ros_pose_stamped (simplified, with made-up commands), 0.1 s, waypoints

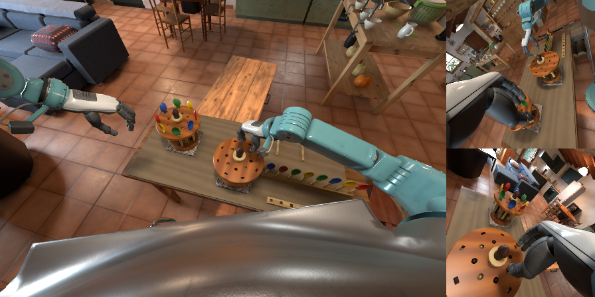R 391 -136 295, -3 6 -100, 89 46 0, 41, tips 15 19 124, 22 75 125, 4 75 125. L 408 249 425, 0 0 -100, -39 92 0, 28, tips 15 -25 125, 22 -68 126, 4 -68 125. Base. Camera 87 -8 782, 52 -7 -85, -13 -99 0
right_pose: {position: {x: 0.3906, y: -0.1363, z: 0.2954}, orientation: {x: -0.521, y: -0.853, z: -0.017, w: 0.026}}
right_gripper: {position: 0.0410}
right_thumb: {thumb_x: 0.0148, thumb_y: 0.0188, thumb_z: 0.1240}
right_index: {index_x: 0.0215, index_y: 0.0748, index_z: 0.1254}
right_middle: {middle_x: 0.0039, middle_y: 0.0747, middle_z: 0.1255}
left_pose: {position: {x: 0.4077, y: 0.2492, z: 0.4251}, orientation: {x: 0.199, y: -0.980, z: 0.001, w: 0.000}}
left_gripper: {position: 0.0280}
left_thumb: {thumb_x: 0.0147, thumb_y: -0.0252, thumb_z: 0.1248}
left_index: {index_x: 0.0215, index_y: -0.0684, index_z: 0.1258}
left_middle: {middle_x: 0.0037, middle_y: -0.0681, middle_z: 0.1253}
base: {forward: 0.0000, left: 0.0000, turn_left: 0.000}

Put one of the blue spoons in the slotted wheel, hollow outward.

right_pose: {position: {x: 0.3805, y: -0.2157, z: 0.2454}, orientation: {x: -0.703, y: -0.706, z: -0.061, w: 0.057}}
right_gripper: {position: 0.0413}
right_thumb: {thumb_x: 0.0141, thumb_y: 0.0180, thumb_z: 0.1240}
right_index: {index_x: 0.0215, index_y: 0.0745, index_z: 0.1254}
right_middle: {middle_x: 0.0039, middle_y: 0.0746, middle_z: 0.1254}
left_pose: {position: {x: 0.4072, y: 0.2491, z: 0.4242}, orientation: {x: 0.197, y: -0.980, z: 0.000, w: 0.002}}
left_gripper: {position: 0.0291}
left_thumb: {thumb_x: 0.0149, thumb_y: -0.0245, thumb_z: 0.1248}
left_index: {index_x: 0.0215, index_y: -0.0676, index_z: 0.1258}
left_middle: {middle_x: 0.0037, middle_y: -0.0685, middle_z: 0.1253}
base: {forward: -0.0003, left: -0.0006, turn_left: 0.000}
